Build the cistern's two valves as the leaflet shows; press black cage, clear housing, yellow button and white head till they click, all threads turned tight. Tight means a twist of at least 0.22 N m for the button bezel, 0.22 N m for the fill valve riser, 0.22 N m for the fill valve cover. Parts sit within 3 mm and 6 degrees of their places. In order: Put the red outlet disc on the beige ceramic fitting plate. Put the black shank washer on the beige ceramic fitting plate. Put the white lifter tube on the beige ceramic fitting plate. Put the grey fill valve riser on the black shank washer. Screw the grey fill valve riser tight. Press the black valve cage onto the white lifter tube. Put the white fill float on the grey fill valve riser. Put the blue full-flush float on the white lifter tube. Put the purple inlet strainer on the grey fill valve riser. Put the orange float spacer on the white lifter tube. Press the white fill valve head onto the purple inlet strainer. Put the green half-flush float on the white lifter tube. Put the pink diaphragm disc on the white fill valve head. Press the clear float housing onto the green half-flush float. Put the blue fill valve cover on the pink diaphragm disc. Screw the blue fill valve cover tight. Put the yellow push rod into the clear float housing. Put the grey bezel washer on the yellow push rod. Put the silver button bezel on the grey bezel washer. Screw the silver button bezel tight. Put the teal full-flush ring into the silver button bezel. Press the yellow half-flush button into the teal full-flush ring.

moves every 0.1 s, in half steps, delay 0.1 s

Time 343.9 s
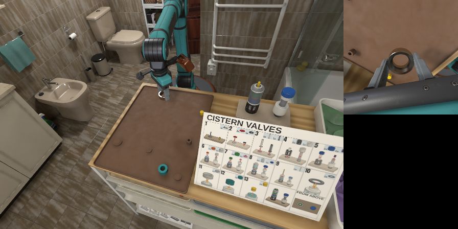C548 R478642408500600500445500584051

R630454496500462500500
R632456497501462498500
R632456497501462498500
R632458497501462498500
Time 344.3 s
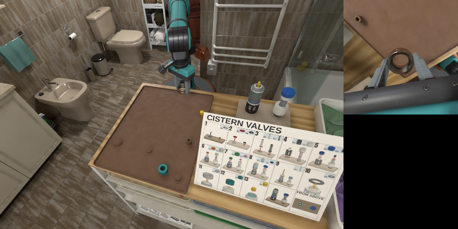C548 R500635408499600500428500569051

R633460496501462498500
R633464496501462498500
R635466497499462497500
R635470497498460499500
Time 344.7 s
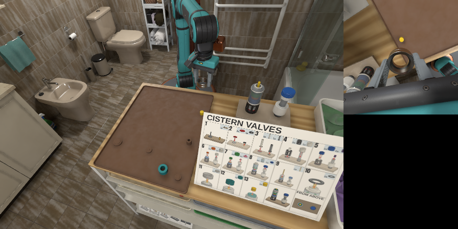C548 R526627407500600501413499549051

R635472497498460499500
R636476495500460500500
R637480498501460498500
R637486498501460498500
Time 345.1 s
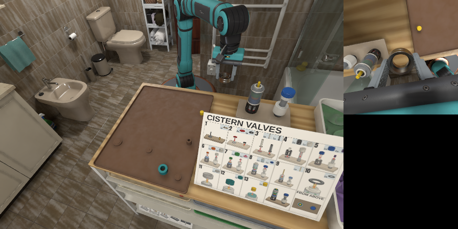C548 R549623407499600500404499527051

R635496497501460498500
R630510496501462498500
R620526497499466497500
R594540498499472497500
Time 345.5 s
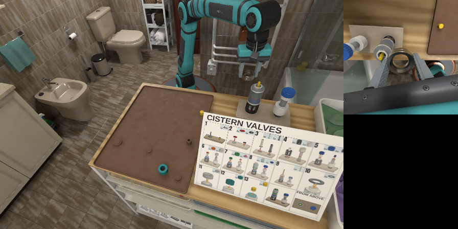C548 R572625406499600500400499505051

R566550500498480499500
R535546500
R515536502
R503518502501498498500
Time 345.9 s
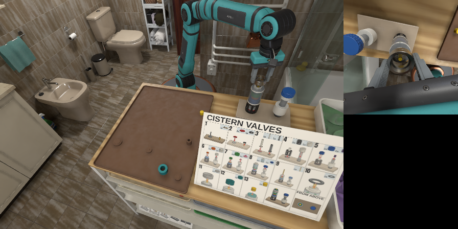C548 R581633406500600500400500496051

R499506502
hold
R498498503500500500500
hold
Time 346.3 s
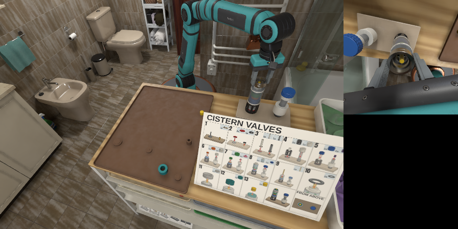C548 R581634406500600500400500495051

hold
hold
R497498501
R493498500
hold
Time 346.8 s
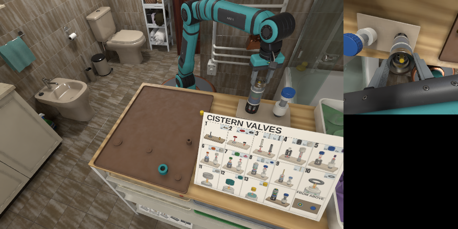C548 R581634406500600500400500495051

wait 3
R499498502
R499502502
R499506502
R499508502
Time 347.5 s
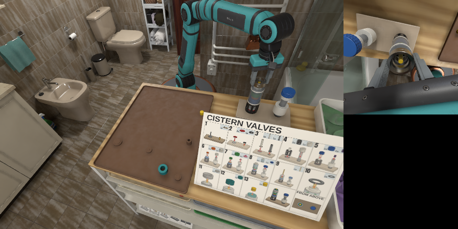C548 R580634406500600500400500495051

R499508502
R499506502
R496504502
R496502502
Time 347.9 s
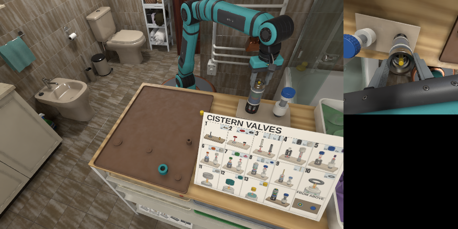C548 R580636406500600500400500495051

hold
hold
R499498502500500500512
hold
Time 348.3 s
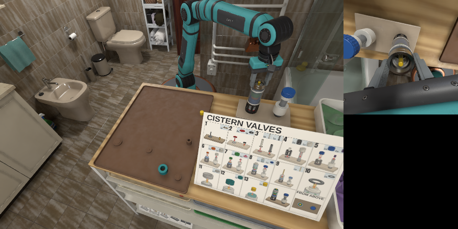C548 R580637406500600500400500495051

hold
hold
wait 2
R496482502
R496470502
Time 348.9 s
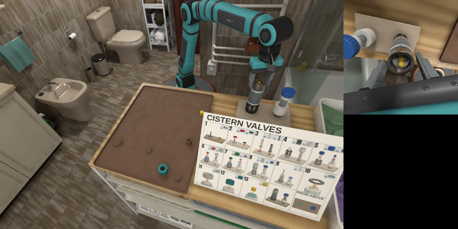C548 R580637406500600500400500495063

R496468502
R499476502
hold
hold
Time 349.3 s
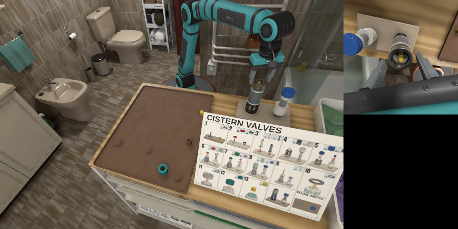C548 R580632406500600500400500495063

hold
R496498502500500500480
hold
hold
R499496502
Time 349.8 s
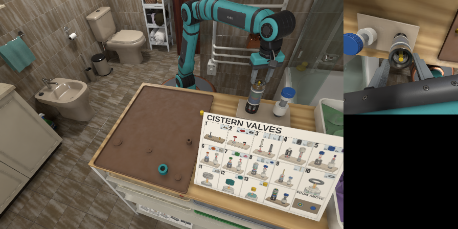C548 R580632406500600501400500495043

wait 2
R497498501
R497506501
R497514501498508499500
R499512502500546500500
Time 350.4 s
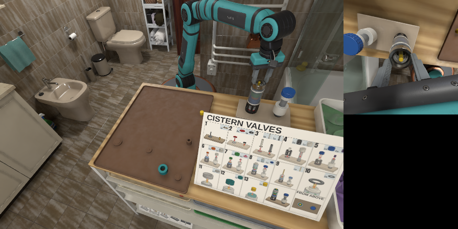C548 R580633406500600501400500495043

R499510502500592500500
R500510500500626500500
R499510502500640500500
R499510502500642500500
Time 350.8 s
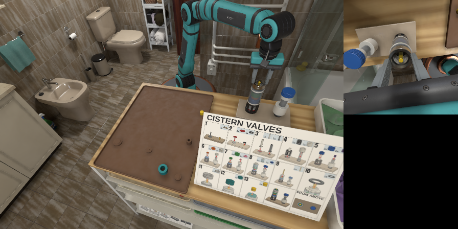C548 R580633406500600500411500545043

R499510502501642498500
R499510502501642498500
R499510502500642500500
R499510502500642500500
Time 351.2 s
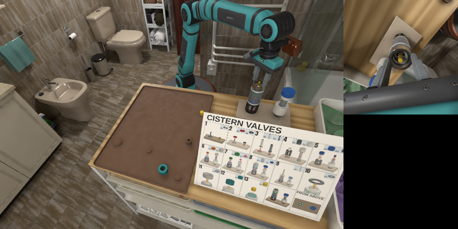C548 R580633406500600500474500597043

R499510502500642500500
R499508502500642500500
R500508500500642500500
R500508500500642500500
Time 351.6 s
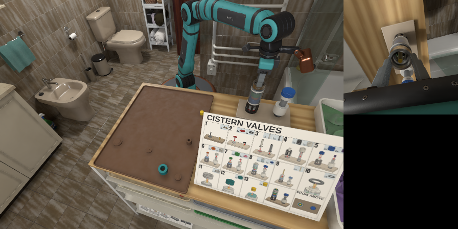C548 R580633406500600500554500584043

R499508502500642500500
R499508502500644500500
R499508502500642500500
R499508502500642500500
